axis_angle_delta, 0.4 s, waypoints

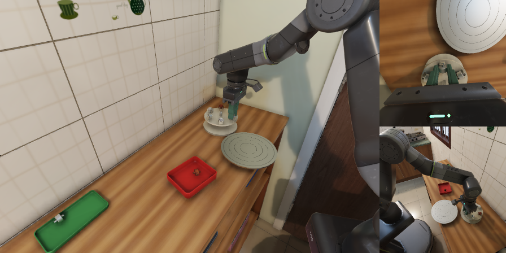R 427 -444 80, 0 0 -100, 41 91 0, 21. Base. Camera 426 297 520, 20 -80 -57, -97 -22 -3

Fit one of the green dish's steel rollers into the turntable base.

position: 0.0 0.0 -0.4; gripper: 3.6
base: 0.0 0.0 0.0
